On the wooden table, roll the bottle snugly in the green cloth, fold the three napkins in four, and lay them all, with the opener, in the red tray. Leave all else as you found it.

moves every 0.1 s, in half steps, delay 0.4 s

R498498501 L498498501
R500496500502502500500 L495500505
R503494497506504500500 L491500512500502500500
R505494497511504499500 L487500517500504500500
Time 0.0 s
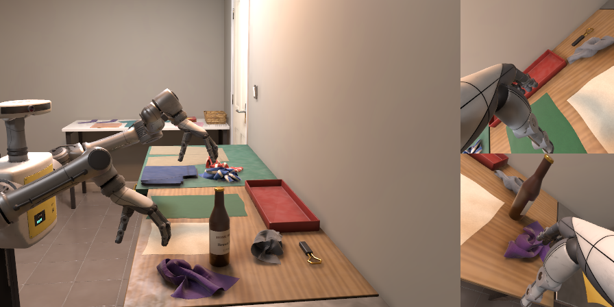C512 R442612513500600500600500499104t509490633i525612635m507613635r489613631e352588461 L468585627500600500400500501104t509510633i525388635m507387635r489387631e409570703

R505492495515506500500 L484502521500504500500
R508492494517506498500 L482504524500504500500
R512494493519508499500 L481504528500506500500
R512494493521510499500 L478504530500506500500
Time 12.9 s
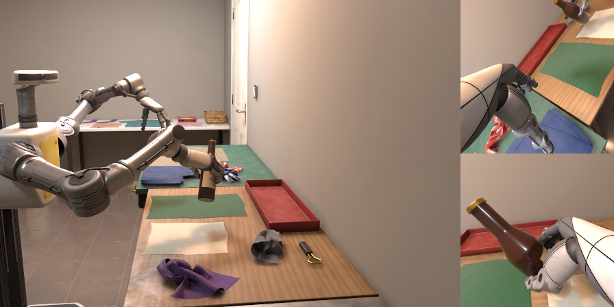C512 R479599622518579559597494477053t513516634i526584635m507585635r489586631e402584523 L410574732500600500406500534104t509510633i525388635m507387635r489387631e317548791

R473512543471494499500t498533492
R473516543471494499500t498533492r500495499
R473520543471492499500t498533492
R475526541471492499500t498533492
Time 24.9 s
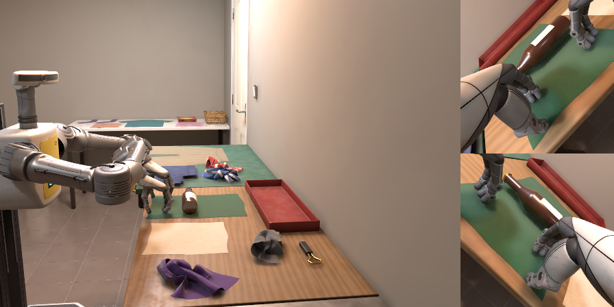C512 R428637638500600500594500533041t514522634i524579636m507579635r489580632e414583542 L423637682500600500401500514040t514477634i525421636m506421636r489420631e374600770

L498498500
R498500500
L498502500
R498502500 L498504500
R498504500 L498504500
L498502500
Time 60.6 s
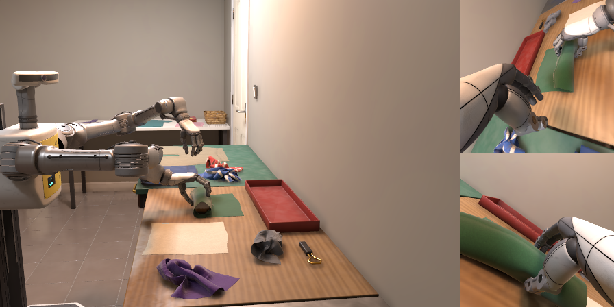C512 R469631658552585507584447512056t512512634i524583635m506584635r489583632e422572568 L453598723500600500426500568031t515473634i525426635m507426635r489426631e362575782

Rt504538492m500488497
Rt504538492
Rt504538492
Rt504538491
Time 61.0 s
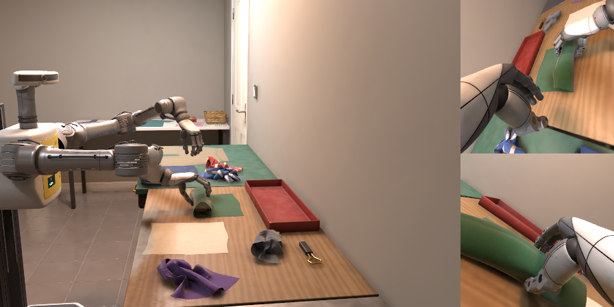C512 R469631658552585507584447512055t512512634i525583635m506584635r489583632e422572568 L453598723500600500426500568031t515473634i525426635m507426635r489426631e362575782

Rt504538491
Rt504538492
Rt504538492
Rt504538492m500487497
Rt504538491
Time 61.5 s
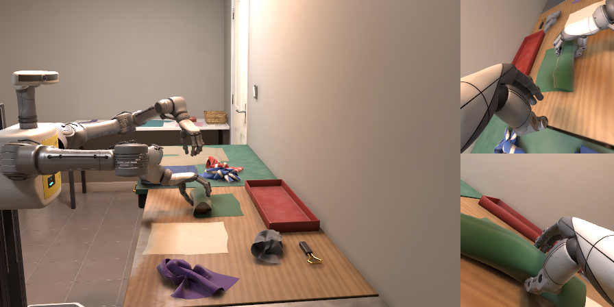C512 R469631658552585507584447512055t512512634i525583635m506584635r489583632e422572568 L453598723500600500426500568031t515473634i525426635m507426635r489426631e362575782

Rt504538491
Rt504538491
Rt504538491
Rt504538492r500495499
Rt504538492
Rt504538492
Rt504538491
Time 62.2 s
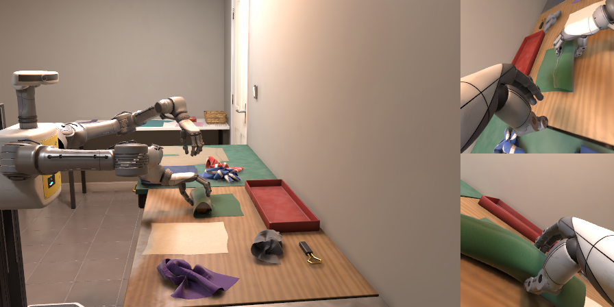C512 R469631658552585507584447512055t512512634i525583635m507584635r489583632e422572568 L453598723500600500426500568031t515473634i525426635m507426635r489426631e362575782

Rt504538491
Rt504538491
R502502499500500506500t504538491
R504500499499500514500t504538492r500495499
R506500500497500520500t504538492
R508498500496500526500t504538492
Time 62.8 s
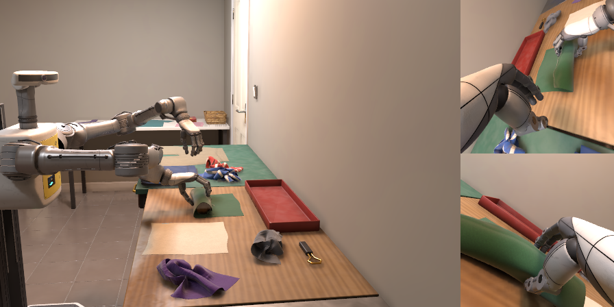C512 R469631658552585507584447512055t512512634i525582635m507584635r488583631e422572568 L453598723500600500426500568031t515473634i525426635m507426635r489426631e362575782

R510498500497500530500t504538491
R511500499496500532500t504538491
R511500499496498534500t504538491
R510500500496498534500t504538492r500496500
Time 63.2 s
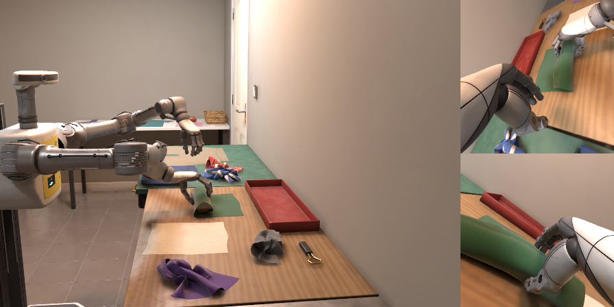C512 R469630658544589506589455512055t512512634i525582635m507584635r488584631e422570568 L453598723500600500426500568031t515473634i525426635m507426635r489426631e362575782

R510502500496500534500t504538492
R510502500496500534500t504538491
R510502500496500534500t504538491i499480496
R511504499496500534500t504538491r500495499
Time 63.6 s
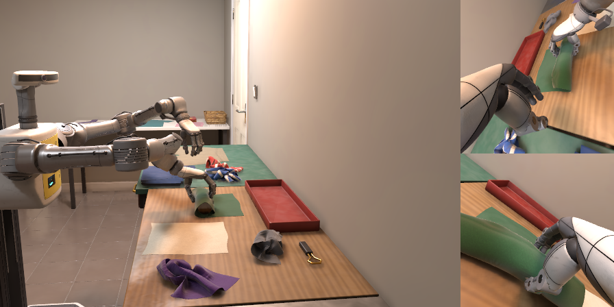C512 R471630658522597503596477514055t512512634i525582635m507584635r488583631e422567568 L453598723500600500426500568031t515473634i525426635m507426635r489426631e362575782

R511504499496500534500t504538491
R508504500496500534500t504538491
R508506500496500534500t504538491
R509506498496500534500t504538491
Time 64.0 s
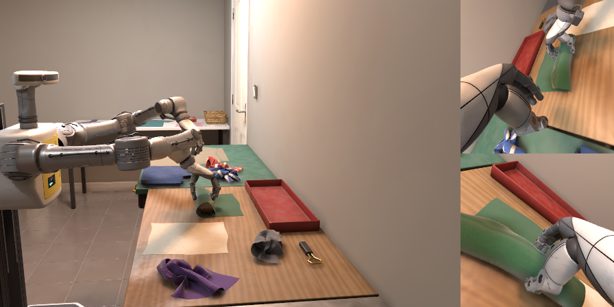C512 R473630658498600499599502514054t512512634i525582635m507584635r488584632e422567572 L453598723500600500426500568031t515473634i525426635m507426635r489426631e362575782

R509506498496498532500t504538491
R506506500497498530500t504538491
R504506499498500526500t504538491
R502506499497500522500t504538491
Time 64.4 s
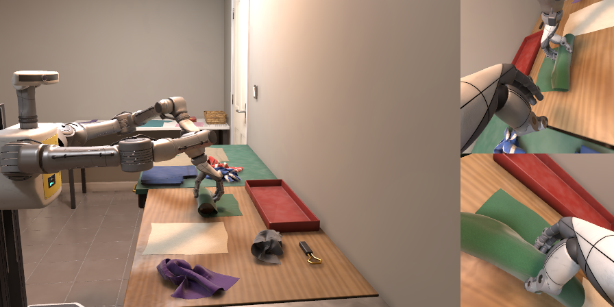C512 R475630659472596496595528513055t512512634i525582635m507584635r488583631e423570580 L453598723500600500426500568031t515473634i525426635m507426635r489426631e362575782

R500506498498500518500t504538491
R499506498499500514500t504538492
R497504497498500508500t504539492
R495504497499500504500t504539491m499487497
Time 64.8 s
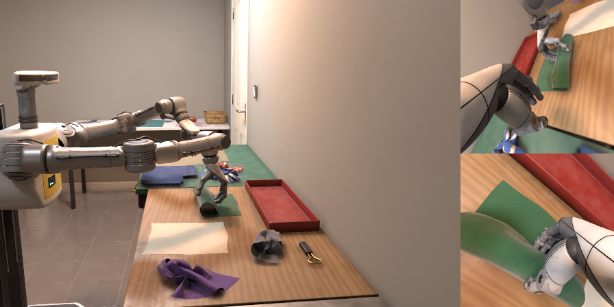C512 R476631659452587494587548512055t512512634i525582635m507583635r488584631e423573591 L453598723500600500426500568031t515473634i525426635m507426635r489426631e362575782

Rt504539491i498481496
R495502497t504539491
Rt504539491
Rt504539491
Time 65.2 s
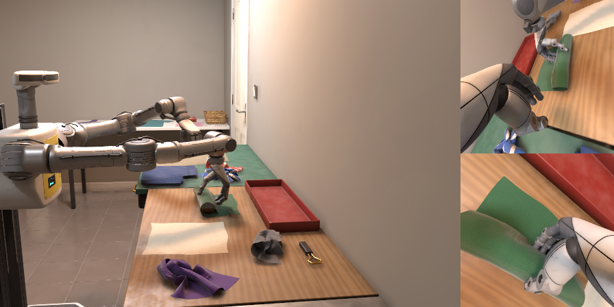C512 R477631659444582493581557512055t512512634i525581635m507583635r488583631e422574599 L453598723500600500426500568031t515473634i525426635m507426635r489426631e362575782

Rt504539491
Rt504539491
Rt504539491
Rt504539491
Rt504539491
Rt504539491
Rt504539491
Rt504539491
R491502496t504539491 B502500500
R486502497t504539491 B504500500
R484504496t504539491 B506500500
R481504495t504539491m500487497 B508500500
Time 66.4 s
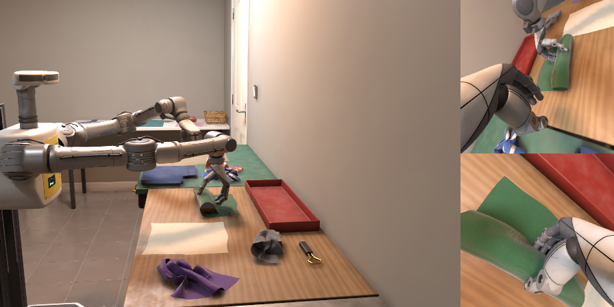C512 R477631659443582492581557512054t512512634i525581635m507583635r488583631e422574599 L453598723500600500426500568031t515473634i525426635m507426635r489426631e362575782

R477502494t504539491 B510500500
R473502493t504539491 B511500500
R471502493t504539491 B513500500
R467502494t504539491 B514500500
